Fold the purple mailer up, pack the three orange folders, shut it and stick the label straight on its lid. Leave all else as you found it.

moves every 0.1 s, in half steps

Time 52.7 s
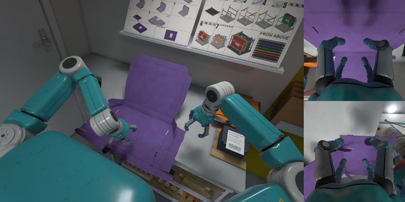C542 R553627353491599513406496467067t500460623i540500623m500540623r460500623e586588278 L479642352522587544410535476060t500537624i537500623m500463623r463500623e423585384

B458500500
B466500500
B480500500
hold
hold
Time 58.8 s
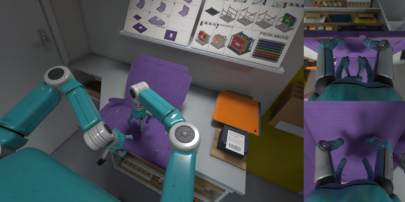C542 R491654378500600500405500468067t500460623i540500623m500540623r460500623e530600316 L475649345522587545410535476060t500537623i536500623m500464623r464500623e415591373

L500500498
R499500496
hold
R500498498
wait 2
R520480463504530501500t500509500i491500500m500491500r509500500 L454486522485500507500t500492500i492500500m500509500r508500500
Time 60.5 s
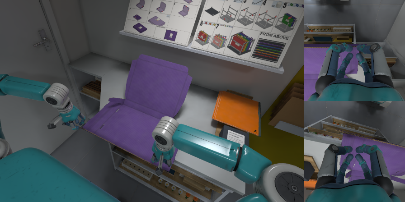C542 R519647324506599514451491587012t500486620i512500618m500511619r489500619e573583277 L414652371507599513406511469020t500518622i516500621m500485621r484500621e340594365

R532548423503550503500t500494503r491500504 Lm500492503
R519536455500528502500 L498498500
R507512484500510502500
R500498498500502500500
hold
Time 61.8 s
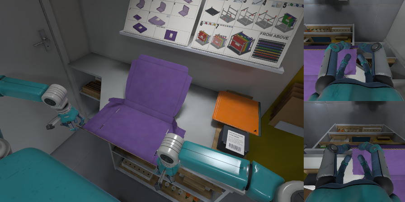C542 R523653317507599513467489594029t500479623i522500623m500521623r479500623e577586269 L413653371507599513406510469030t500522623i521500623m500479623r478500623e337594363

R500508502 L500508502
R504526507 L504526509
R505542511e501516514 L507542515502498500500
R507548513502502500500e500522516 L508546517
R506536511 L505536511
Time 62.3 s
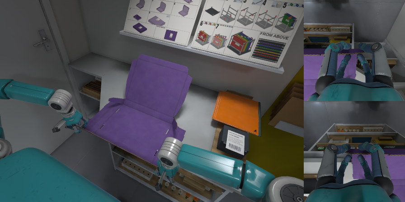C542 R524663320507599514468489594030t500479623i522500623m500521623r479500623e578590272 L415662374507599514406511468030t500522623i521500623m500479623r478500623e339598366

R503518503 L503516505
R500502500
hold
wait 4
L498496500
hold
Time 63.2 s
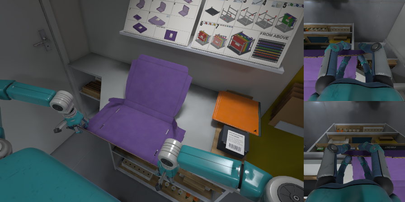C542 R524664320507599514468489594030t500479623i522500623m500521623r479500623e578591272 L415664375507599514406511468030t500522623i521500623m500479623r478500623e340599366

L500496498
hold
Rt500504500i497500500m500496500r503500500 Lt500497500i497500500m500503500r503500500
Rt500505500i495500500m500495500r505500500 Lt500496500i495500500m500505500r505500500
Rt500505500i495500500m500494500 Lt500496500i495500500m500505500r505500500
Rt500505500i495500500m500494500r505500500 Lt500496500i495500500m500505500r505500500
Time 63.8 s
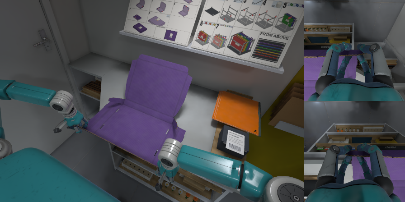C542 R524664320507599514468489594020t500483623i518500623m500517624r483500623e578591272 L415663375507599514406511468022t500518623i517500623m500483623r482500623e340599366

Rt500505500i495500500m500494500r505500500 Lt500496500i495500500m500505500r505500500
Rt500505500i495500500m500494500r505500500 Lt500496500i495500500m500505500r505500500
Rt500505500i494500500m500494500r505500500 Lt500496500i494500500m500506500r506500500
Rt500505500i494500500m500494500r505500500 Lt500496501i494500500m500506500r506500500
Rt500505500i494500500m500493500r505500500 Lt500496501i494500500m500506500r506500500
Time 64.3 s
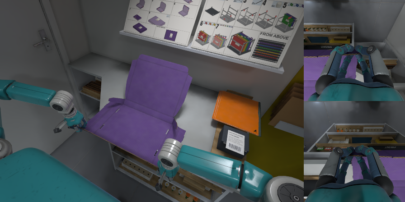C542 R524664320507599514468489594007t500490624i511500624m500510625r489500624e578591272 L415663375507599514406511468009t500512624i511500624m500489624r489500624e340599366

Rt500500499i494500500m500499499r506500500 Lt500495500i494500499m500506499r506500499
Rt500503499i497500499m500495498r502500499 Lt500498499i497500499m500503499r503500499
Rt500506496i492500495m500490494r507500496 Lt500495497i492500496m500508496r507500496
Rt500510495i489500492m500486492r510500493 Lt500492495i488500492m500512492r511500493
Ri489500493m500487493 Li488500493m500512493
Rt500508496 Lt500493496
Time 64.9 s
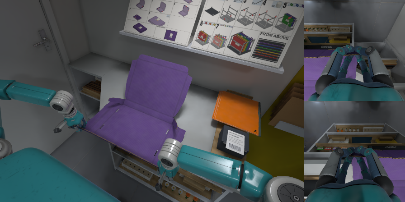C542 R524664320507599514468489594004t500491623i509500623m500509624r491500623e578591272 L415663375507599514406511468005t500510623i509500623m500491623r492500623e340599366

Rr509500495 Lm500511494
hold
Lt500494497
R500496502500496500500 L500496502500504500500
R502488520497466495500 L514490515501534504500
R507482541496432491500 L529482530504568509500
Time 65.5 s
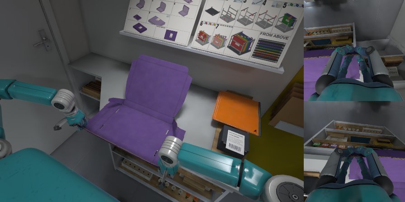C542 R525663323507599514452491587004t500491623i509500623m500508624r491500623e577591273 L417662378507599514402509485005t500510623i508500623m500491623r492500623e341600367

R502482555494416491500 L543480536502584510500e545500527
R494484559492412492500 L552484532500588510500e554502531
R487488560489412494500 L555490527498590511500e556508533
R480494560487412497500 L558494522496588511500e565512533
R476498557489412496500 L560498513494588511500e570512532
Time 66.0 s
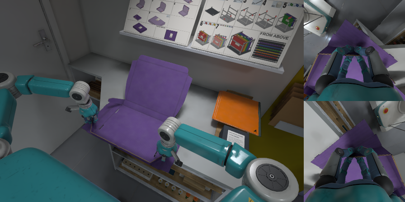C542 R523660338504600509405501532003t500492623i509500623m500508624r491500623e572592283 L429660385505599509417500556003t500509623i509500623m500492623r492500623e354601375

R468502550491412498500 L560502503496588511500
R458502542492412500500 L558504493495588507500
R454506533494412499500 L556506484495588507500
R448504526496412499500e462510543 L552506474497588505500
R446502516498412498500 L546504467498588502500
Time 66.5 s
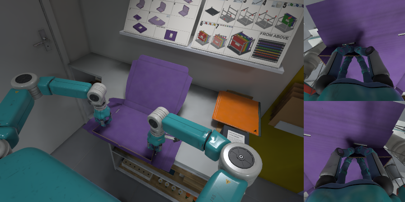C542 R511662349501600502417502444003t500492623i509500623m500508624r491500623e562597297 L447662381501600502495498600003t500509623i508500623m500492623r492500623e372605381

R442502509498412498500 L539502461498588502500
R445502502498416498500 L536502457498584502500e542504505
R463500500500446500500 L522502471498554500500
R489498498500484500500 L504498491500514500500
R522496499500532502500 L485498516500466500500
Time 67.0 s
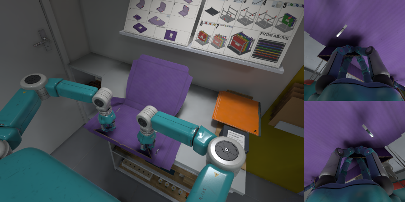C542 R502663350501600501451501413003t500492623i509500623m500508624r491500623e556599303 L452662375500600502539498592003t500509623i508500623m500492623r492500623e380606382

R549496498500574502500e529490475 L467498538500426498500
R561492491504594501500e535480464 L456494542501408496500
R560486483506596501500 L451488537505404495500
R557478471510596500500 L444480527508404492500
R549474463514590497500 L442474515512410489500r509500496
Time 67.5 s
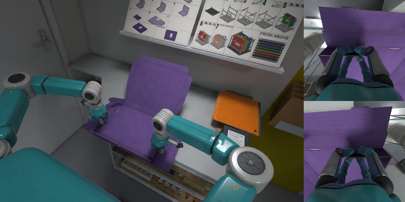C542 R518660345503600507402504481003t500492623i508500623m500508624r491500623e566595293 L439660385504600507455496589003t500509623i508500623m500492623r492500623e366604380

R529480473512558497500 L460480507508442492500
R510490488504522499500 L484492501503478497500
hold
L500498500
hold
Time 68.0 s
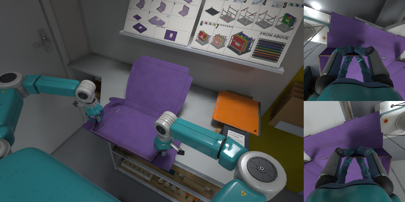C542 R520659343505599510400505499003t500492623i508500623m500508624r491500623e569593288 L436658386505599510440495580003t500509623i508500623m500492623r492500623e361602378

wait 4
Rt500504498i495500497m500493496r505500497 Lt500497498i494500496m500506497r505500497
Rt500501500i499500500m500499500r501500500 Lt500499500i499500500m500501500r501500500
Rt500499500i501500500m500501500r499500500 Lt500501500i501500500m500499500r499500500
Rt500497500i502500500m500503500r497500500 Lt500503500i502500500m500497500r497500500
Rt500496499i504500499m500504499r496500499 Lt500504499i504500499m500496499r496500499
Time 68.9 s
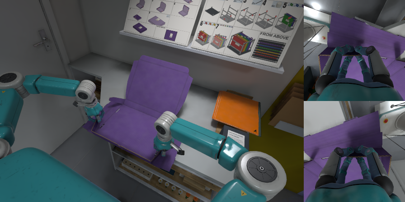C542 R520659343505599510400505499006t500490623i510500623m500510624r490500623e569593288 L436658386505599510440495580007t500510623i510500624m500490624r490500623e361602378

Rt500493499i507500499m500509499r492500499 Lt500508500i508500500m500492500r492500500
Rt500485500i517500499m500516499r483500500 Lt500516500i518500499m500484499r482500499
Rt500486501i515500501r486500501 Lt500513500i515500500m500485500r485500500
Ri511500501 Lt500509500i510500500m500489500
Rt500496500
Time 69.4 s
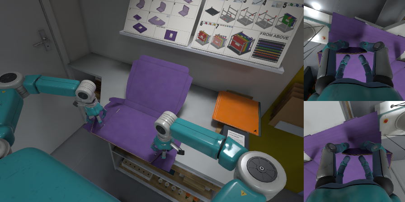C542 R520659343505599510400505499038t500474624i526500623m500526623r474500623e569593288 L436658386505599510440495580039t500526623i526500623m500474623r474500623e361602378

Ri501500500 Lm500498500
hold
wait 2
R500488498 L500488498
R500468498 L500468498
R498450498e496472491 L500450498e502472498
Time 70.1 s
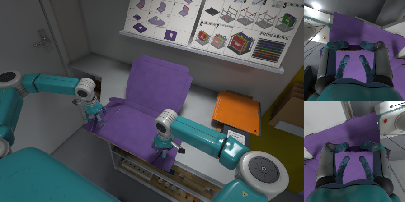C542 R520654343505599510400505499040t500473623i526500623m500527623r473500623e569591288 L436654386505599510440495580041t500527623i526500623m500473623r473500623e361601377

R498444498e496470491 L500444498
R500444498e496472491 L500444500
R500442500 L498442500
R500452498 L498452500
R500476498 L500476498
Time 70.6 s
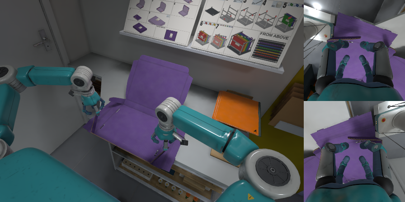C542 R520641343505599510400505499040t500474623i526500623m500527623r473500623e567584285 L436640386505599510440495580041t500527623i526500623m500473623r473500623e361594376

hold
hold
R498496498
R510504481505490505500 L479504498499510494500
R538518449516470515500 L438518497496530480500
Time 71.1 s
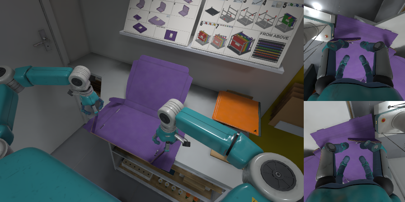C542 R522642340501599513400502493040t500474623i526500623m500527623r473500623e569584283 L433642386509599508446498584041t500527623i526500623m500473623r473500623e359594375

R557534424524458523500 L409532497493542467500
R559544422527462529500 L405544498491540459500
R558560438528476533500 L417558506488526455500
R555578453529494541500e528546359 L431576513485506452500
R543568470524504536500e511528399 L454566516487494460500
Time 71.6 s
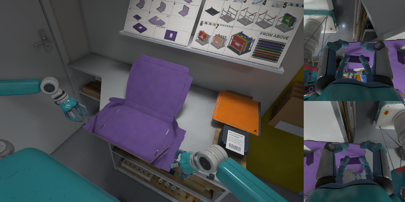C542 R537659324467588535408477469040t500474623i526500623m500527623r473500623e586597244 L411658388548588494469523592041t500527623i527500623m500473623r473500623e327597354

R522534487512504518500 L476534511495494479500
R506506499
hold
hold
hold
